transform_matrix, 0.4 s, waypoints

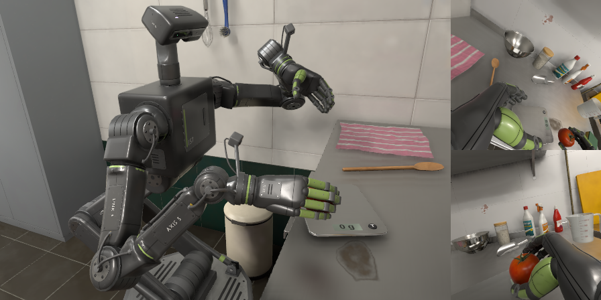R 496 -231 108, 60 64 -49, 80 -43 42, 61, tips 15 7 125, 21 81 126, 4 84 125, -12 78 122, -27 79 109. L 435 36 244, 28 -85 -45, -87 -42 27, 80, tips 15 -1 125, 21 -94 126, 4 -97 125, -12 -98 122, -28 -98 106. Camera 556 -840 460, -37 85 -38, 92 38 -4
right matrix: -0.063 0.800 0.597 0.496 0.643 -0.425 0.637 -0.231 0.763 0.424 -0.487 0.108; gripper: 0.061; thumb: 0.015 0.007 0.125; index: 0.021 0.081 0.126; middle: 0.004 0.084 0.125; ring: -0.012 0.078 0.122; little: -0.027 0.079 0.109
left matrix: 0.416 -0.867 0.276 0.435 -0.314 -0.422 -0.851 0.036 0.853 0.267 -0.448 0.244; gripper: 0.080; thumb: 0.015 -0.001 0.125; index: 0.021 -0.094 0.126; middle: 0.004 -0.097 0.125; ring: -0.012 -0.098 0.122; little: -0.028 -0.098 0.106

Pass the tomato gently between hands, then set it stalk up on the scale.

right matrix: -0.074 0.772 0.631 0.521 0.689 -0.418 0.592 -0.134 0.721 0.479 -0.501 0.128; gripper: 0.047; thumb: 0.015 0.011 0.125; index: 0.021 0.080 0.126; middle: 0.004 0.082 0.126; ring: -0.012 0.077 0.122
left matrix: 0.456 -0.819 0.348 0.493 -0.388 -0.535 -0.751 -0.027 0.801 0.208 -0.562 0.214; gripper: 0.087; thumb: 0.015 0.004 0.124; index: 0.021 -0.098 0.125
